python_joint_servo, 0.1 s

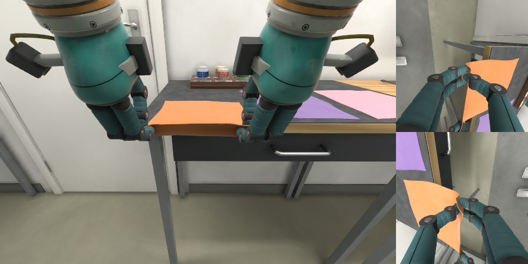R joints 88 49 -66 139 -128 103 100, 407 -81 830, 43 2 -90, -90 -2 -43, 0, tips 0 -8 145, 12 1 146, -12 1 145. L joints 96 53 -74 140 -125 97 106, 405 89 831, 43 -1 -90, 90 0 43, 0, tips 0 9 143, 12 2 146, -12 2 145. Torso joints 393. Base. Head 0 29. Camera 188 0 945, 88 0 -48, 0 -100 0
right.servo_j([1.543, 0.862, -1.143, 2.423, -2.228, 1.790, 1.748])
right.gripper.move(0.000)
right.move_thumb(0.000, -0.008, 0.145)
right.move_index(0.012, 0.001, 0.146)
right.move_middle(-0.012, 0.001, 0.145)
left.servo_j([1.673, 0.921, -1.284, 2.440, -2.182, 1.697, 1.856])
left.gripper.move(0.000)
left.move_thumb(0.000, 0.009, 0.143)
left.move_index(0.012, 0.002, 0.146)
left.move_middle(-0.012, 0.002, 0.145)
torso.move(0.393)
base.move(0.000, 0.000, 0.000)
head.move(0.000, 0.498)

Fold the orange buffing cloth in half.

right.servo_j([1.589, 0.872, -1.158, 2.430, -2.120, 1.772, 1.785])
right.move_thumb(0.000, 0.019, 0.128)
right.move_index(0.012, -0.018, 0.134)
right.move_middle(-0.012, -0.018, 0.134)
left.servo_j([1.675, 0.923, -1.257, 2.452, -2.098, 1.697, 1.863])
left.move_thumb(0.000, -0.015, 0.130)
left.move_index(0.012, 0.022, 0.133)
left.move_middle(-0.012, 0.020, 0.134)
head.move(-0.002, 0.498)
